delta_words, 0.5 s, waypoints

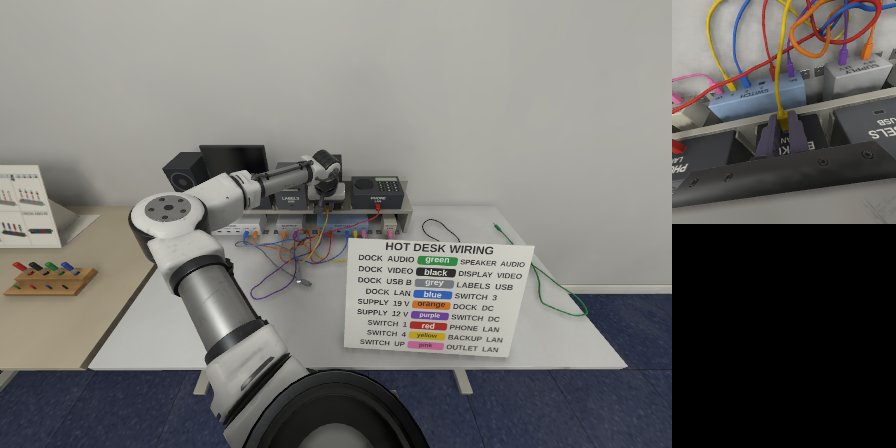R -30 495 613, 0 93 37, -100 0 -1, 13. Base. Head 0 43. Camera 646, 0 68 73, 100 0 0

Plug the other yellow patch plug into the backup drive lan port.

R away 10 tipaway 0 close 13 B500500500
